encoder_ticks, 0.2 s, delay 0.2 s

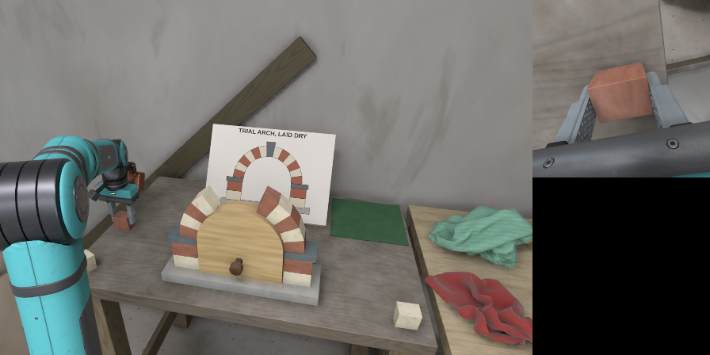R joints -10 8 104 0 68 26, 707 111 34, 0 0 -100, 27 96 0, 50. Base. Camera -253 -265 696, 88 -7 -48, -7 -100 2
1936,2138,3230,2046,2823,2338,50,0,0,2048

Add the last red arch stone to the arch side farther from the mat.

1940,2125,3213,2047,2849,2348,41,0,0,2048
